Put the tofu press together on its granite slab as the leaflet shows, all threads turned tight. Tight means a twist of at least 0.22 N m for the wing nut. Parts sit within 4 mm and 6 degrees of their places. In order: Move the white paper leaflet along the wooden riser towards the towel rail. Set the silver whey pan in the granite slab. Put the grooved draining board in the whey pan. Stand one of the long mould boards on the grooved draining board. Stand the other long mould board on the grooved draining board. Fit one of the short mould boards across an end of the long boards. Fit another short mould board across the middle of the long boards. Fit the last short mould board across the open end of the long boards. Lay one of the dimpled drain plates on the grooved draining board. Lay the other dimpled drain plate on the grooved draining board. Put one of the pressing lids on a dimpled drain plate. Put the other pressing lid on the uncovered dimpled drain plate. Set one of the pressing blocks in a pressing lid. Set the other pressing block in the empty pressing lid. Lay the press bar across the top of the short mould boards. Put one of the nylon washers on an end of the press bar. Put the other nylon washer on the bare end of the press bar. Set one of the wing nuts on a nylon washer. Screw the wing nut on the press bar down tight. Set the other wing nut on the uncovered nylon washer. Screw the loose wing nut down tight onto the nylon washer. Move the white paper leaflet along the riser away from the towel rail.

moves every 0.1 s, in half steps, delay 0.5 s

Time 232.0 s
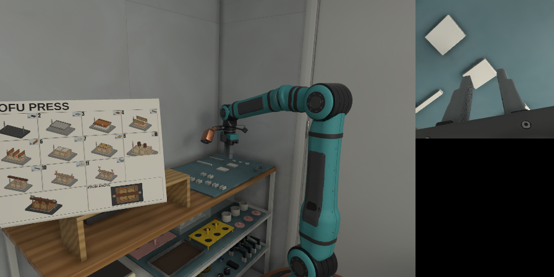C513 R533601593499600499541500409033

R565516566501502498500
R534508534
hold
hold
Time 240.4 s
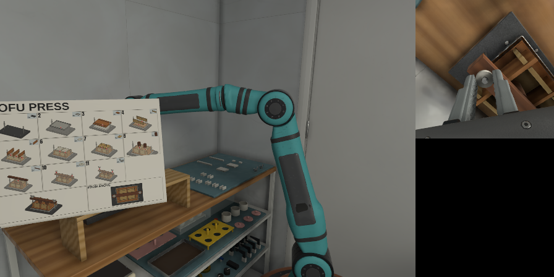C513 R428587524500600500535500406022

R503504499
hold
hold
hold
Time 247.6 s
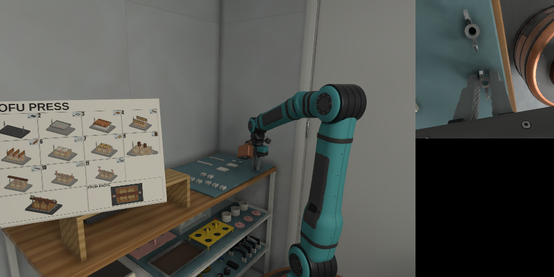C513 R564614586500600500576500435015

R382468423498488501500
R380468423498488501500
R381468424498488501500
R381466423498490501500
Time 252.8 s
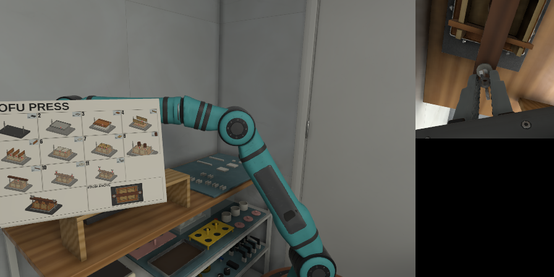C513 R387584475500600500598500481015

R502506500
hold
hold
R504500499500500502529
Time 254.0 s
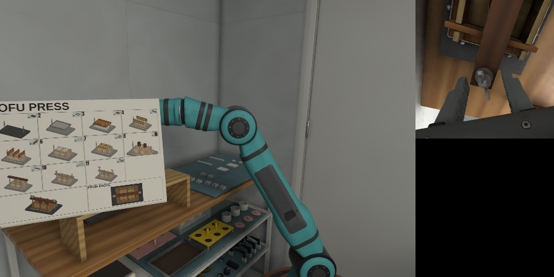C513 R388588475499600500598501481044

R452498480500488498500
R456496513500488500500
R466498541500488500500
R488498560500488502500
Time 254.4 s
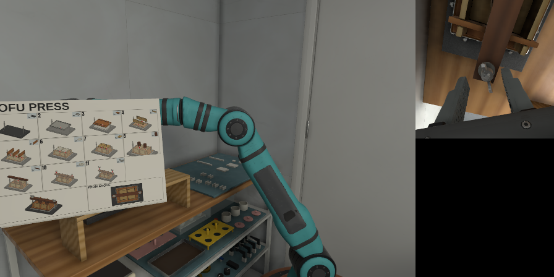C513 R385585472499600500598501482044

R513496563500488502500
R535496549500488500500
R550496526500488500500
R552496491500488500500
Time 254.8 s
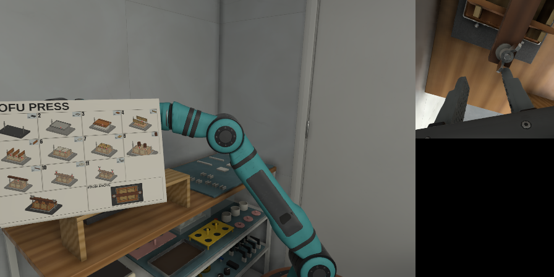C513 R377585472500600500599500489044

R546496460500488500500
R527496439500488500500
R504498428500488500500
R481498438500488500500
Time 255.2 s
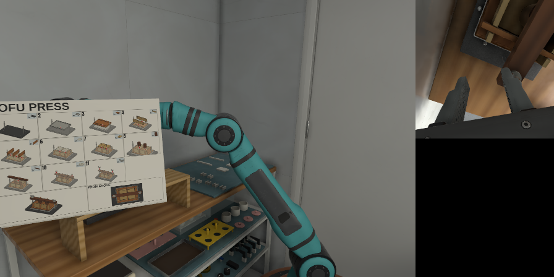C513 R380585481500600500600500496043

R461500459500488500500
R454498494500488500500
R454498527500488500500
R470498550500488500500
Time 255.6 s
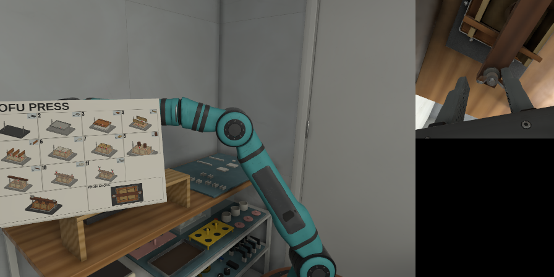C513 R385585473500600500600500503044

R493498566500488500500
R519496559500488500500
R541496542500488500500
R551494508500488502500
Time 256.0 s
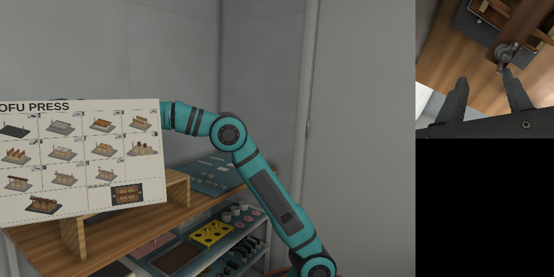C513 R378585469500600501599500510044

R555494477500488500500
R542496449500488500500
R523498431500488500500
R497498434500488500500
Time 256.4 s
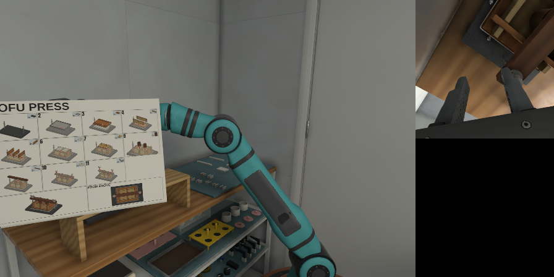C513 R378586479500600500598500517043

R474498446500488500500
R458498478500488500500
R452498509500490500500
R459498538500488500500
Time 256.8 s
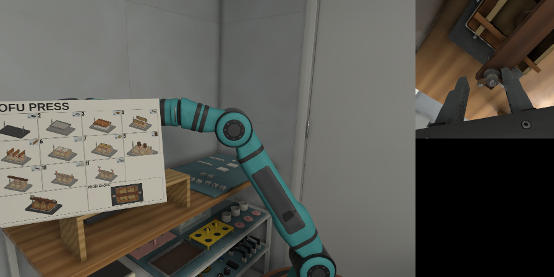C513 R385585475500600500597500523044

R475498557500488500500
R500498561500488500500
R525496554499488502500
R546494526499488502500
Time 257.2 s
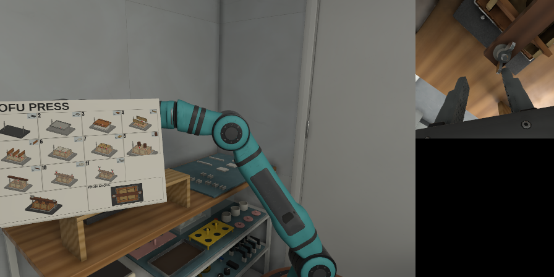C513 R380586467500600501595500531044

R558494495500488500500
R554496464500488500500
R541496442502488501500
R518498433500488500500
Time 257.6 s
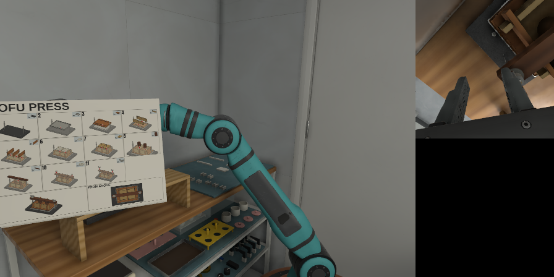C513 R377586476500600500593500538044

R492498438500488500500
R466500460501488498500
R450500492500488500500
R450498520500488500500
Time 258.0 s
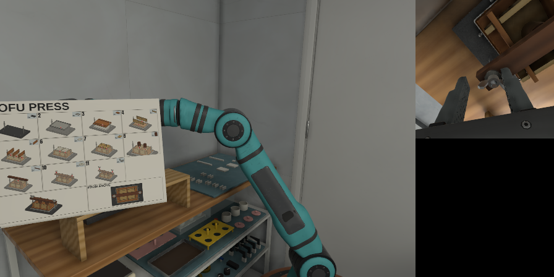C513 R386586473500600500590500544044

R460498546499488502500
R484496558500488500500
R509496557500488500500
R536496540500488500500
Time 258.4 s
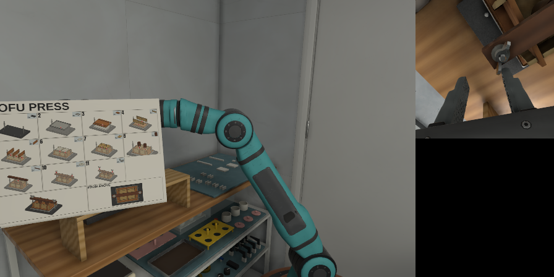C513 R382586466500600501586499550044

R554494513500488500500
R560496484500488500500
R556496457500488500500
R539498462500490500500
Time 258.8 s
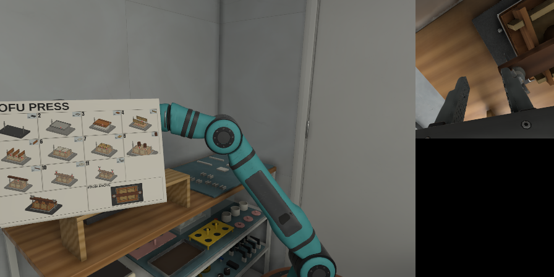C513 R377586474500600500583500556044

R519498495
R504504524500498500488
R498508530
R503508513
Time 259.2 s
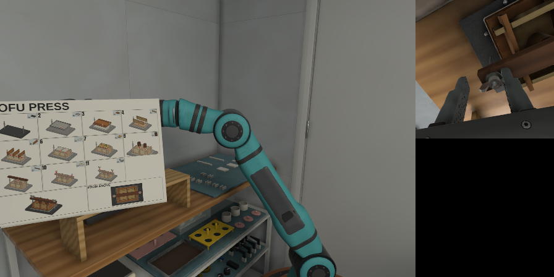C513 R385586474500600500578500562044

R504504501
hold
hold
R503496500500500500468
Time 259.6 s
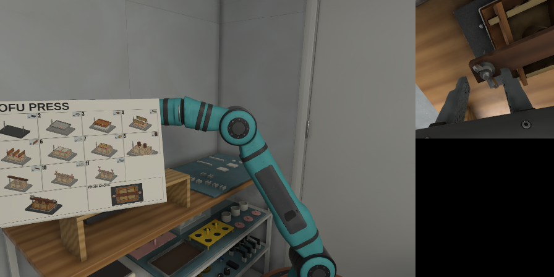C513 R387587474500600500577500564032

hold
hold
R503496500
hold
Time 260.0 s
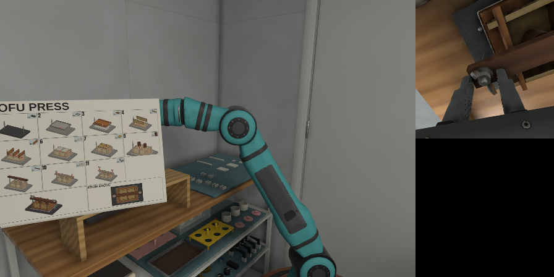C513 R388588475500600500577500564032

hold
R503496500500542500500
R503496500500584500500
R503496500500620500500
R503496499500628500500
R502496501500628500500
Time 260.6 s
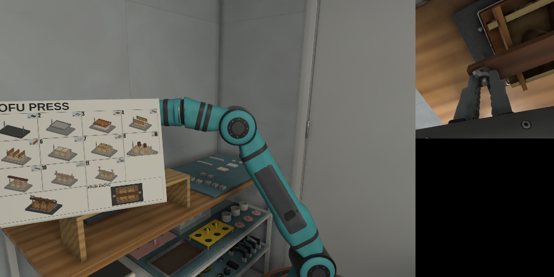C513 R387588474500600500577500564014

R504496501500628502500
R504496500500628502500
R504496501500624502500
R504496500500602500500
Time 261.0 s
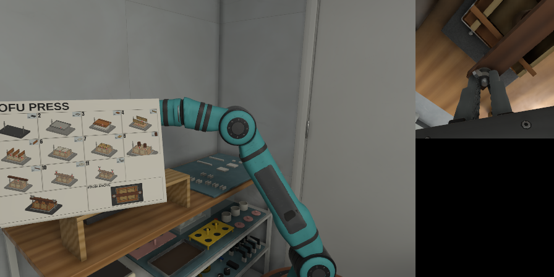C513 R387588474500600500599500513014

R504496499500574500500
R504496499500542500500
hold
hold
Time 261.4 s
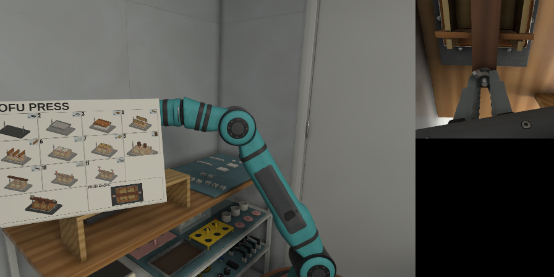C513 R387588475500600500581500442014

R503496500500504500500
hold
R504496501500502500514
hold
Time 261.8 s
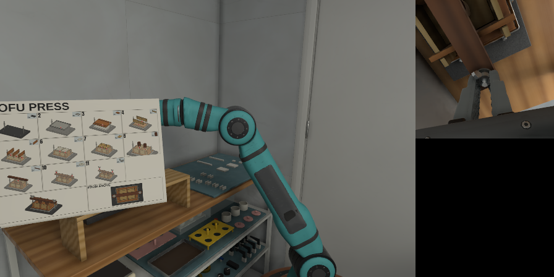C513 R387588475500600500558500419014

hold
R503496500500502500500
R503494500
R503478500
R504456501
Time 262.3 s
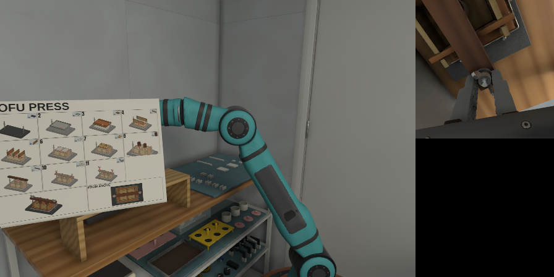C513 R387588475500600500558500418028

R513422514
R526402530
R553410554
R580434570500502500500
R603466579500504500500
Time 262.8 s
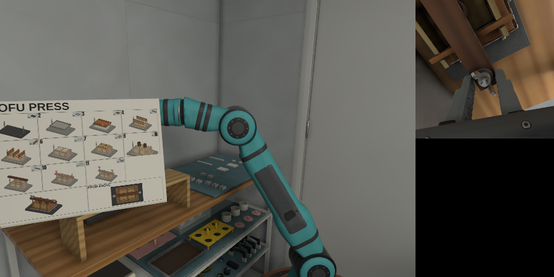C513 R388587475500600500557500418028

R611486582
R614500581
R616506578500502500500
R617510577500504500500
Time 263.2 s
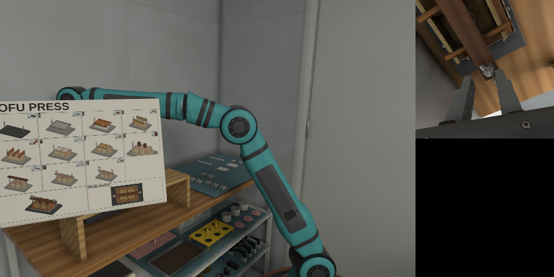C513 R392573480500600500557500418028

R619512577
R619516577
R618516575503502499500
R618518575501504498500
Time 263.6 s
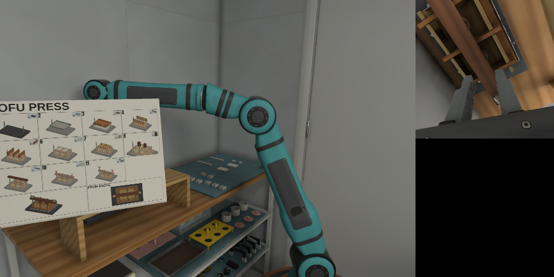C513 R410571494500600500556500417028

R617518573
R616520574
R618522572500502500500
R620522572502504501500
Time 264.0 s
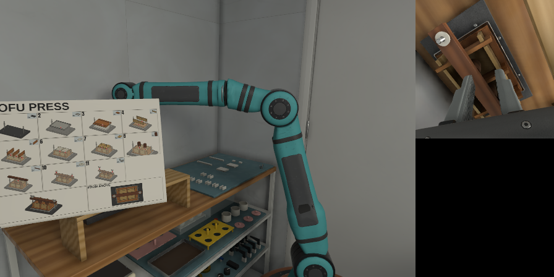C513 R430573507499600500554500416028

R620522572
R619522573
R617524573501502498500
R617524573
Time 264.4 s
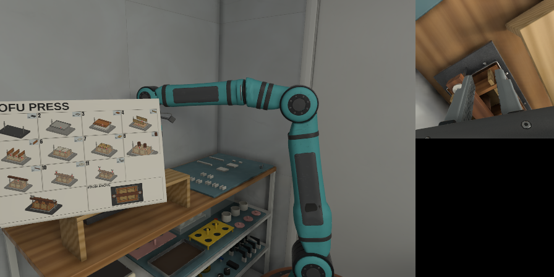C513 R450577520500600500553500415028

R618524571501504498500
R619524570
R619524570500504500500
R618524571
